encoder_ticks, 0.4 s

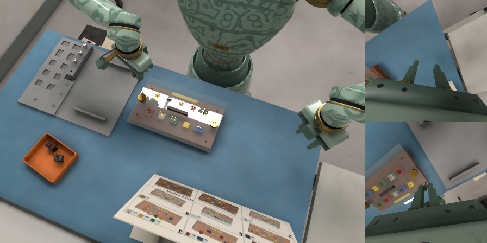R joints 119 51 -106 124 128 -100 125, 421 -208 950, 0 -1 -100, -39 -92 1, 12. L joints 92 61 -72 110 135 -127 -131, 472 311 963, -1 0 -100, 69 72 -1, 40. Torso joints 257. Base. Camera 811 73 1671, -37 -13 -92, -31 95 -1
3398,2631,846,3461,3508,916,3468,12,3095,2746,1233,3302,3580,606,560,40,257,0,0,2048

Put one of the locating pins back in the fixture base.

3381,2421,873,3401,3508,962,3508,1,3094,2746,1233,3302,3580,607,559,40,257,0,0,2048
